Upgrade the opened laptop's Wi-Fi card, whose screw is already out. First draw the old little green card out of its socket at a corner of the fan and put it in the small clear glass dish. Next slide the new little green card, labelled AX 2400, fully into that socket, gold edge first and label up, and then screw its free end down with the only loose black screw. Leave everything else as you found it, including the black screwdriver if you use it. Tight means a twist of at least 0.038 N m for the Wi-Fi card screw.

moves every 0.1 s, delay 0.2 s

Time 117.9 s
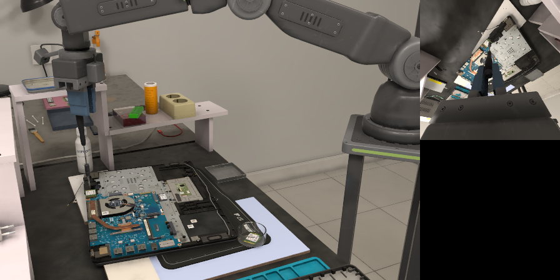C522 R436571464499600500531501595012

R499504497500545500500
R498504499499547499500
R499504499499547500500
R499505499499547500500
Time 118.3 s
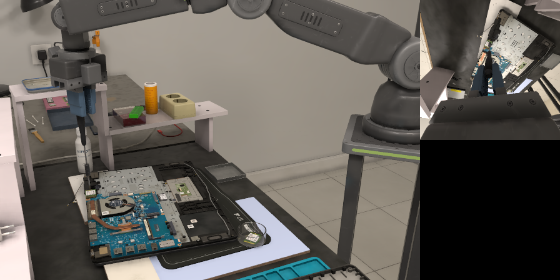C522 R436571463499600500566500575012

R498505497500547500500
R498505499499547500500
R497505499499548500500
R497505500499548500500
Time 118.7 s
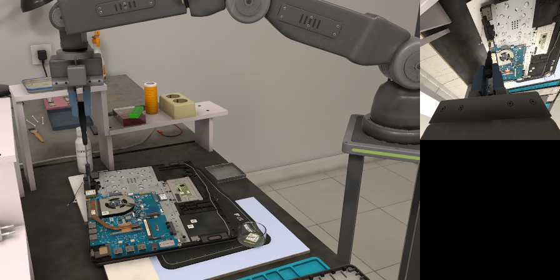C522 R435571463500600501598500518012

R497505500499547500500
R499505500499547501500
R498505501499547501500
R498506501499547501500
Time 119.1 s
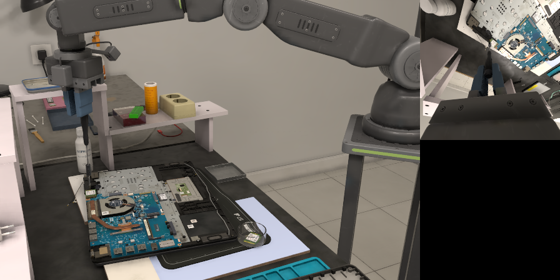C522 R434571463500600501588500452012

R498506501499548501500
R499506501499548501500
R499506502499547501500
R499506502499547501500
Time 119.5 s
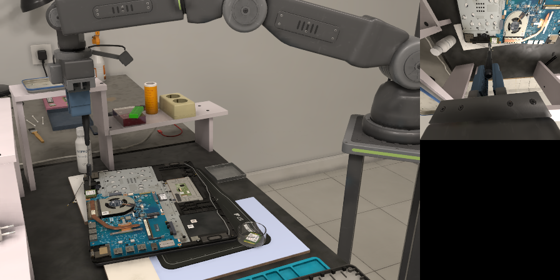C522 R434571463500600500539500408012

R499506500500547501500
R499505501500547501500
R499505501500547501500
R499505503499548501500
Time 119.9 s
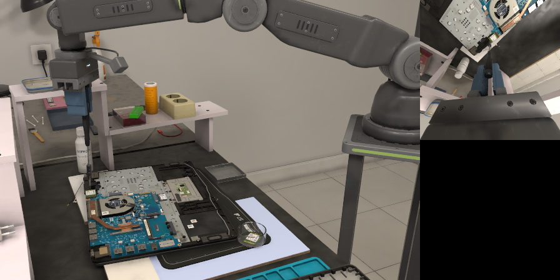C522 R434571464500600500474500404012

R500505501500548501500
R500505501500548501500
R501505501500547501500
R501505501500547501500
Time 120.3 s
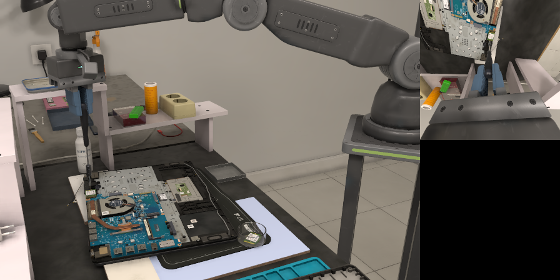C522 R434571465500600499419500441012

R500505501500547500500
R500505501500547500500
R501505501500547500500
R501505499501548500500
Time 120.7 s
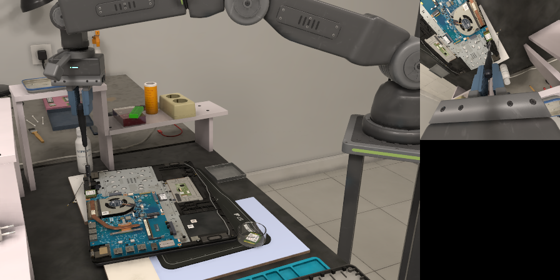C522 R435571465500600499400500504012

R501505499501548500500
R501504498501547500500
R501504500500547500500
R501504499500539500500
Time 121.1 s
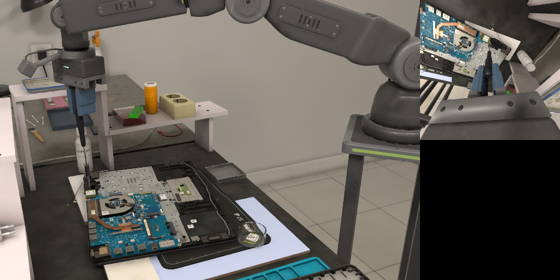C522 R435571464500600499424500565012

R501504500500522500500
hold
hold
R500497500
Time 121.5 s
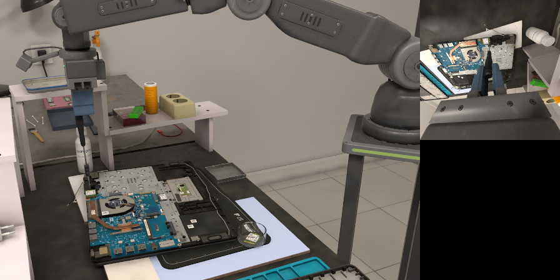C522 R436571464499600499465500594012

R500495499501496500500
R499495500501478500500
R499498502500457500500
R499499502500446500500
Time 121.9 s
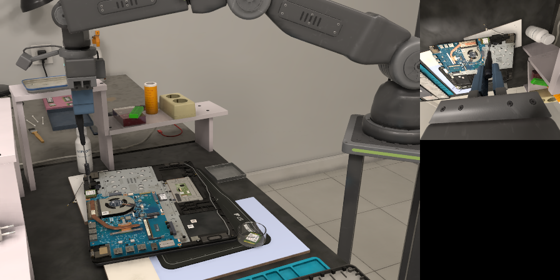C522 R436571464499600500467500594012

R498500502500444500500
R498500501500444500500
R498500501500444500500
R497499500500444500500
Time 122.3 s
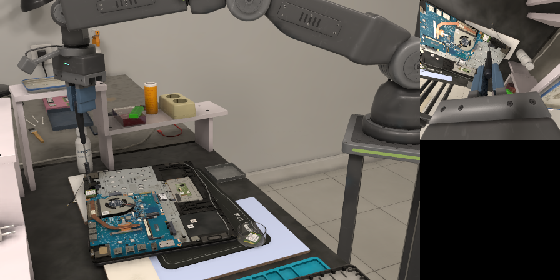C522 R435570465499600500414500550012

R498500498501444500500
R498500498501444500500
R498500499500444500500
R499500499500444500500
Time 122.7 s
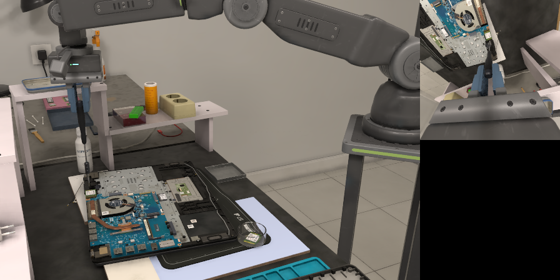C522 R434570465500600500404500473012

R499500499500444500500
R498499498500444500500
R499501498500444500500
R500500498500444500500
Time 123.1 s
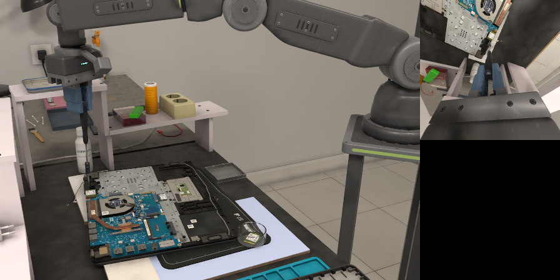C522 R434570464500600500453500412012

R500500498500444500500
R501500497501444500500
R503500497501444501500
R502499499500444500500
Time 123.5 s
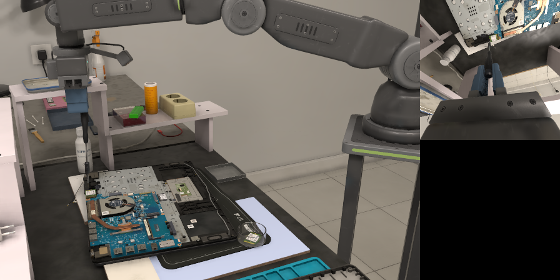C522 R433570464500600500521500402012

R502499500500444500500
R502500500500444500500
R502500500500444500500
R502500501500444500500
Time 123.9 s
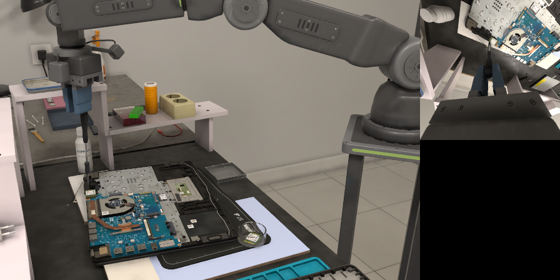C522 R434570463500600500590500457012

R502500501500444500500
R503500500501444501500
R503500500501443501500
R501499502500443500500
